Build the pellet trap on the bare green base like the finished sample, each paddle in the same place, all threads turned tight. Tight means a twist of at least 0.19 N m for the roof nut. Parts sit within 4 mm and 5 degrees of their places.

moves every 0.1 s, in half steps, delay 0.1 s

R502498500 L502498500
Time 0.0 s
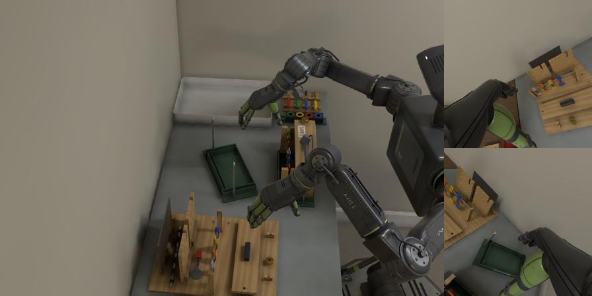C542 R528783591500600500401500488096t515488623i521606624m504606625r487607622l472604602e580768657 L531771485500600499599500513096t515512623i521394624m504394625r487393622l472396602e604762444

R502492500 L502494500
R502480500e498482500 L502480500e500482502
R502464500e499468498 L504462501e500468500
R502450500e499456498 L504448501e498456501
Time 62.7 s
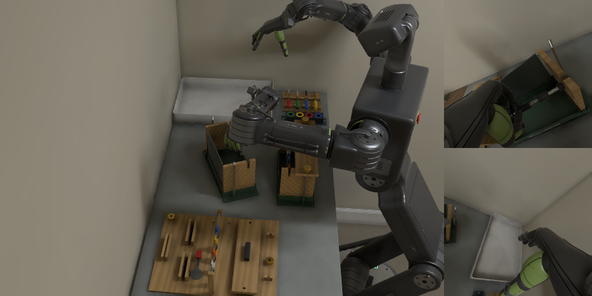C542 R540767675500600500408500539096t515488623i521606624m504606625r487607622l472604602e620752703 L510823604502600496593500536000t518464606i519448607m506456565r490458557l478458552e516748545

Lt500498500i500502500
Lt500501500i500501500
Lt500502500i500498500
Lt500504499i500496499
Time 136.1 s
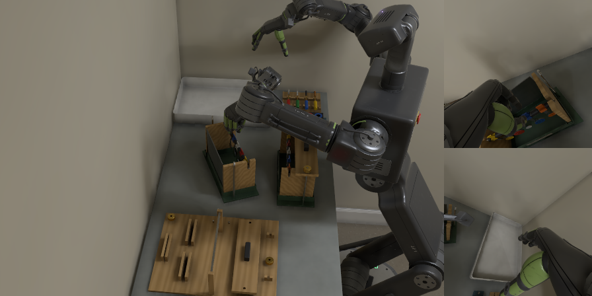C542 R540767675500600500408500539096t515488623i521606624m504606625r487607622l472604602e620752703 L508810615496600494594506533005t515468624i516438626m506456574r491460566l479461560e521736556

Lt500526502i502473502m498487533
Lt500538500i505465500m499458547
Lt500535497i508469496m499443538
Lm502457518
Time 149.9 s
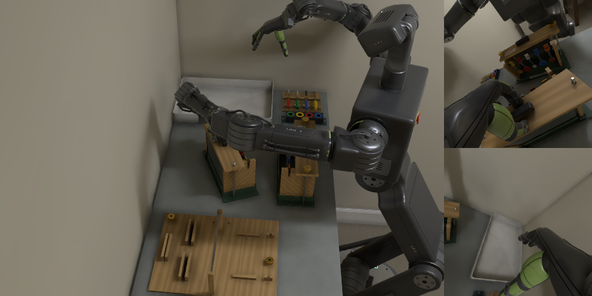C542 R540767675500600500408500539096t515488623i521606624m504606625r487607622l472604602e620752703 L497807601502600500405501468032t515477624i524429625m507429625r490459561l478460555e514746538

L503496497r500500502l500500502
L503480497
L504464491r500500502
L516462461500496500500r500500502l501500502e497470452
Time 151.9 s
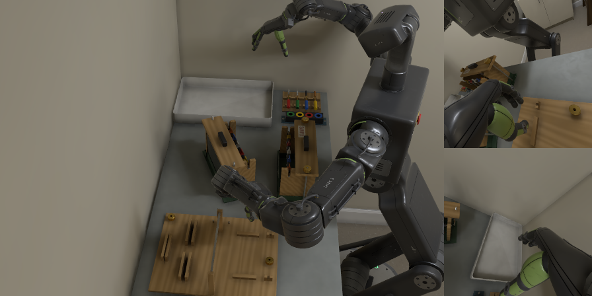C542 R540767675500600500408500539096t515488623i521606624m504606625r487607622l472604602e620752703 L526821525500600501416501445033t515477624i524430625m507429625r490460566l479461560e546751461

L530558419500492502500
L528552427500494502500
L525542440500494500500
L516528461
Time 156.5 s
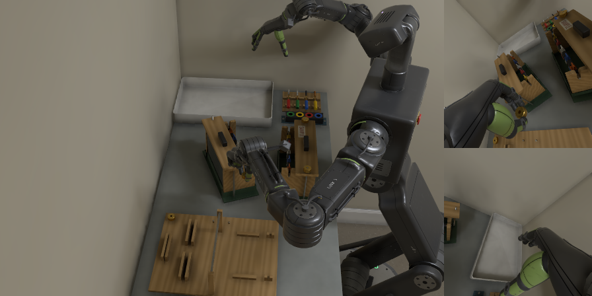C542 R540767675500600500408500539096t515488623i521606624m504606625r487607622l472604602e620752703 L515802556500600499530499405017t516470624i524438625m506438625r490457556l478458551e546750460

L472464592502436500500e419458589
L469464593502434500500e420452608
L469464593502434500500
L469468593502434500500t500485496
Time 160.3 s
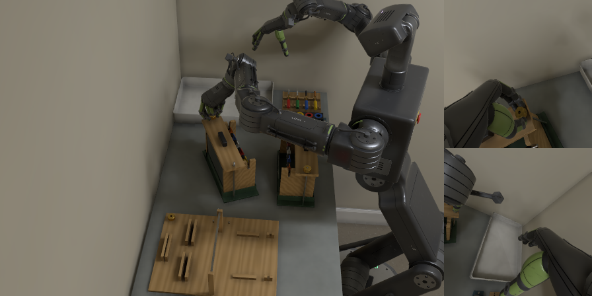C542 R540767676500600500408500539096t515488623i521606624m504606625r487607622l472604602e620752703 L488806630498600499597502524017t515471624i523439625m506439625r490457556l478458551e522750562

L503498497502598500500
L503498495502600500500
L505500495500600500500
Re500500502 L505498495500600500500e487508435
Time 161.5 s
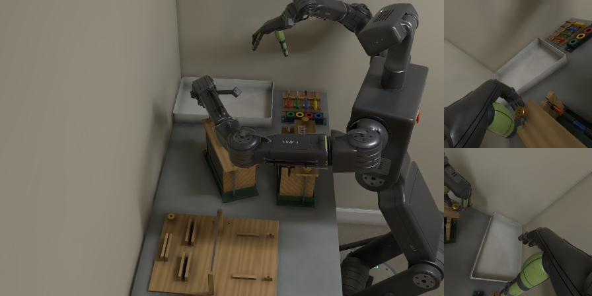C542 R540767676500600500408500539096t515488623i521606624m504606625r487607622l472604602e620752703 L488806630499600501485501401017t515469624i524438625m506437625r490457556l478458551e514759536

L503498495500568498500
L503498495500544498500
L505498495500520500500
hold
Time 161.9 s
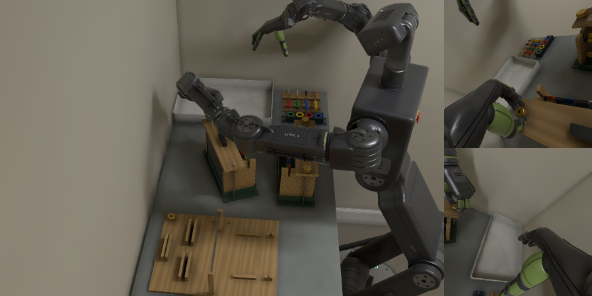C542 R540767676500600500408500539096t515488623i521606624m504606625r487607622l472604602e620752703 L488806630501600502447502415017t514470624i524438625m506437625r490457556l478458551e518760551

L503498495
hold
Lt501486496m500509496
Lt500493498i500504499m500505498
Lt500501500i500499500m500499500
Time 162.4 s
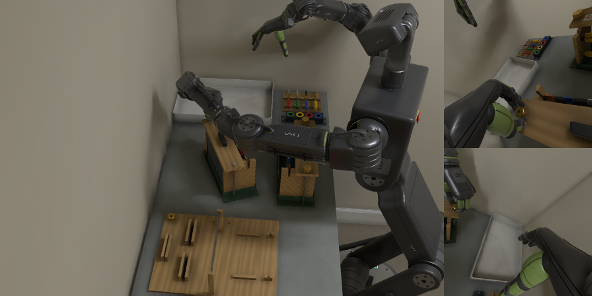C542 R540767675500600500408500539096t515488623i521606624m504606625r487607622l472604602e620752703 L488806630500600502446501416017t514470624i524438625m506437625r490457556l478458551e518760552

Lt500502500i500497500m500497500
Lt500504500i500495500m500496500
Lt501510500i500488500m500489500r500501502l500501502
Li500490500m500488500r500501504
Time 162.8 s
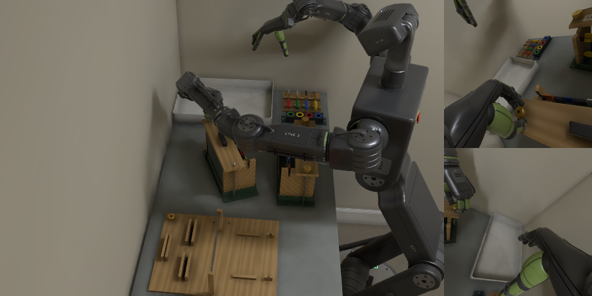C542 R540767675500600500408500539096t515488623i521606624m504606625r487607622l472604602e620752703 L488806629500600501446501416024t514473624i524434625m506434625r490457556l478458551e518760552

Lt501506501m500493500r500503505l501502505
Lm500499500r500501506l501503504
Ll501502505
Lr500499503l500501504
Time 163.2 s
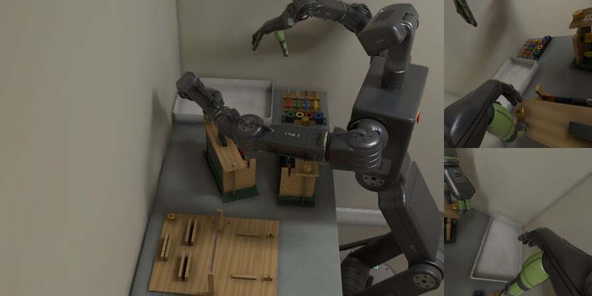C542 R540767675500600500408500539096t515488623i521606624m504606625r487607622l472604602e620752703 L488806630500600501446501416041t515481625i524425625m506425626r490460562l478461556e518760552

L503498497500484500500r500500502
L503498497500458500500r500500502
L501498494500436500500
L501496496502424500500
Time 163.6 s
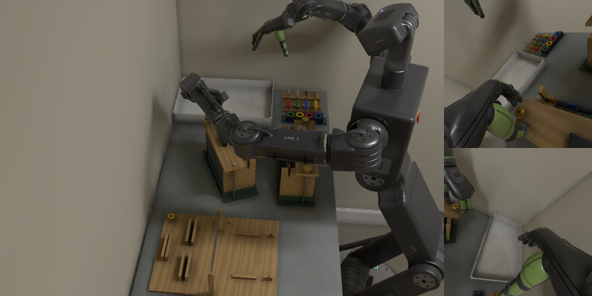C542 R540767676500600500408500539096t515488623i521606624m504606625r487607622l472604602e620752703 L488806630500600501464501407040t515481625i524425625m506425626r490460565l478461559e517761546

L502496499502420500500e487482441
L504496499502420500500
L504496499502422499500
L504498501500422498500
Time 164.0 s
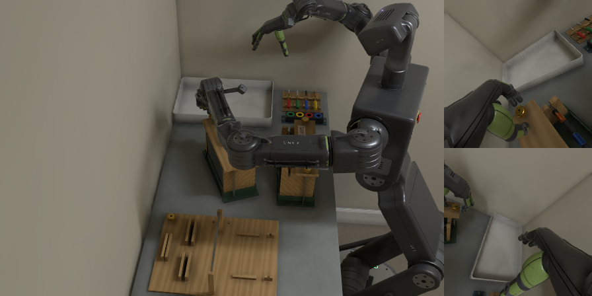C542 R540767675500600500408500539096t515488623i521606624m504606625r487607622l472604602e620751703 L489806629498600502521502402040t515481625i524425625m506426626r490459565l478461559e514758533

L502496500500418500500
L502496500500414500500
L500496498502408500500
L500496498500398500500
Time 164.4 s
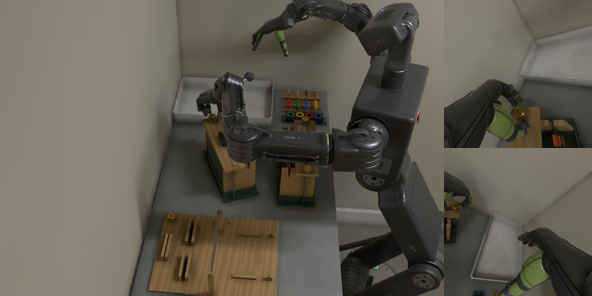C542 R540767675500600500408500539096t515488623i521606624m504606625r487607622l472604602e620752703 L489806630498600501573502432040t515481625i524425625m506426626r490459565l478461559e514753535

L500496500500390500500
L500498500500386500500e532498606
L500498498500388500500
L500496498498392500500
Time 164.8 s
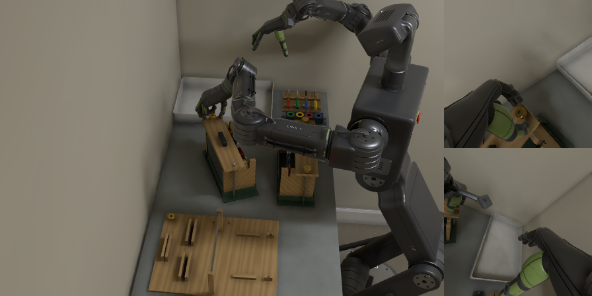C542 R540768676500600500408500539096t515488623i521606624m504606625r487607622l472604602e620752703 L488806630498600500600502506040t515481625i524425625m506426626r490459565l478461559e518753552

L503496497499400498500
L503500495500416500500
L500500492500438500500
L495500486500468498500
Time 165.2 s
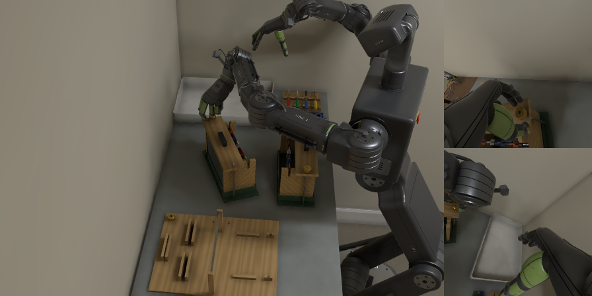C542 R540767676500600500408500539096t515488623i521606624m504606625r487607622l472604602e619752703 L488805630498600499574503567040t515481625i524425625m506426626r490459565l478461559e529755573

L491498479503490497500
L489498479
L492500482
L501500480
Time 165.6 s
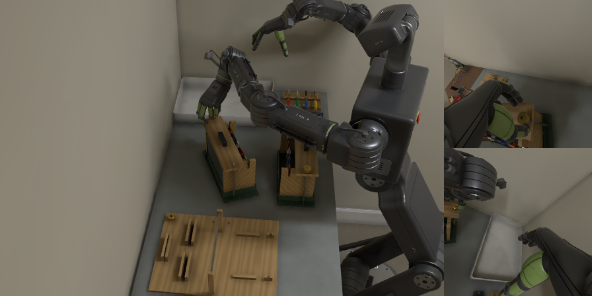C542 R540767675500600500408500539096t515488623i521606624m504606625r487607622l472604602e619752703 L486805628500600500568500573044t515484625i524425625m506426626r490459565l478461559e531755574

L506498475t500495499e481494475
L501500469t499493499e480494471
L493498469t499492499e485500478
L484498473t500490499
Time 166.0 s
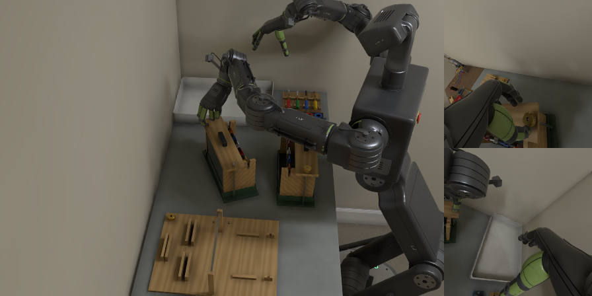C542 R540767676500600500408500539096t515488623i521606624m504606625r487607622l472604602e619752703 L487805624500600500568501573046t514487625i524425625m506426626r490459565l478461559e527754569

L477498484t502489499
L472498495t504490499
L476498506
L484498517t504498500
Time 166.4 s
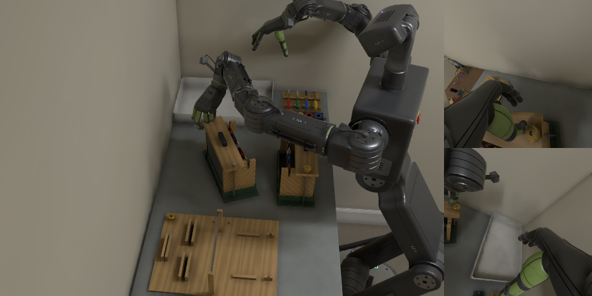C542 R540767675500600500408500539096t515488623i521606624m504606625r487607622l472604602e619752703 L482805621500600500568500573035t514476623i524425625m506426626r490459565l478461559e526755568

L493498521t501503501
L503496521t500505501
L512498517t500508501
L521498513t499509501
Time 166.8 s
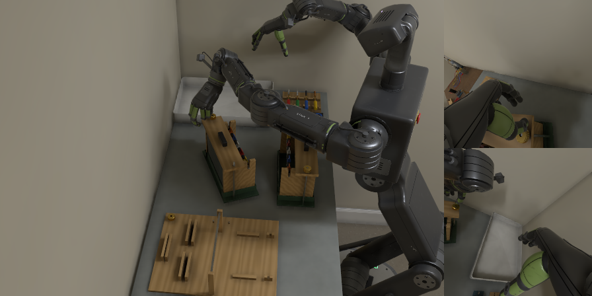C542 R540767676500600500408500539096t515488623i521606624m504606625r487607622l472604602e620752703 L480805626500600499568501574033t517473624i524425625m506426626r490459565l478461559e531754575

L527500507t498511501
L531500499t495512501
L530500489t493511501
L524500477t490507500
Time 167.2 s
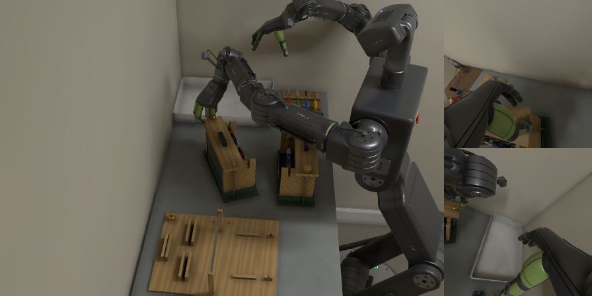C542 R540767676500600500408500539096t515488623i521606624m504606625r487607622l472604602e620752703 L484805628499600500568501573042t521483625i524425625m506426626r490459565l478461559e532754576

L515500471t491502500
L503498470t495498500
L494498474t498497500
L484498480t502495500
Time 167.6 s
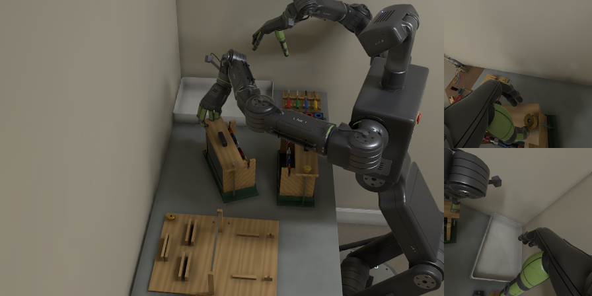C542 R540767675500600500408500539096t515488623i521606624m504606625r487607622l472604602e620752703 L486805623499600500568501573046t511487625i524425625m506426626r490459565l478461559e527755569

L481498487t504494500
L478498497t505494500
L476496505t507493500
L478498515502500500500t510494500
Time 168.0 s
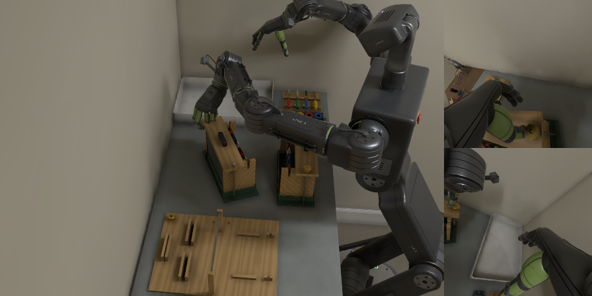C542 R540767675500600500408500539096t515488623i521606624m504606625r487607622l472604602e620752703 L482805621500600499568501573041t508482624i524425625m506426626r490459565l478461559e526755568

L488498524t511498500
L502498525t509502500
L513498522t504504500
L521498513t501505500
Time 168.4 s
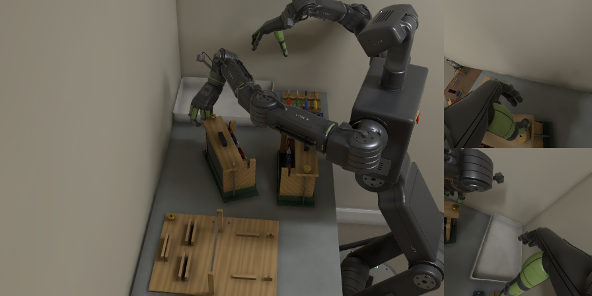C542 R539767676500600500408500539096t515488623i521606624m504606625r487607622l472604602e620752703 L480805626500600500568500573036t520476624i524425625m506426626r490459565l478461559e531755575

L526498504t499505501
L526498494t497504501
L524498487t494503501
L519498480t492502500e482494479
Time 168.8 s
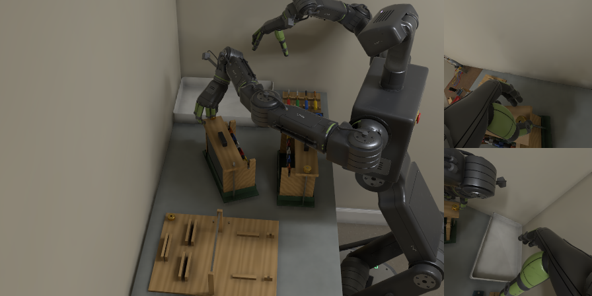C542 R540767676500600500408500539096t515488623i521606624m504606625r487607622l472604602e620752703 L484805628500600500568500573041t523482625i524425625m506426626r490459565l478461559e531755575

L513498472t491499500e479496474
L502498467t491497499
L493498468t493494499
L484498473t496492499
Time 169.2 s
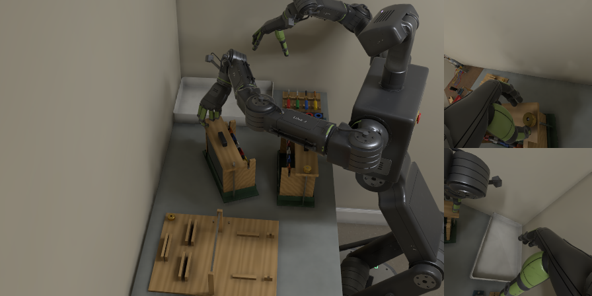C542 R540767675500600500408500539096t515488623i521606624m504606625r487607622l472604602e620752703 L487806624500600500568500573046t513487625i524425625m506426626r490459565l478461559e527755569

L477498484t499493499
L476498498t501495500
L479498509t503497500
L486498517t505499501
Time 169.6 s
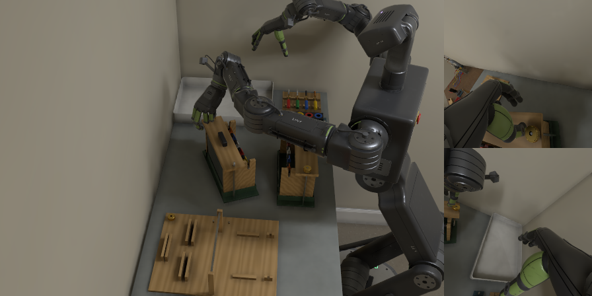C542 R540767675500600500408500539096t515488623i521606624m504606625r487607622l472604602e619752703 L482806621500600500568500573037t509478623i524425625m506426626r490459565l478461559e526755567

L491498520t506502501
L501498521t506505501
L513500522t505507501
L523500516t503509501
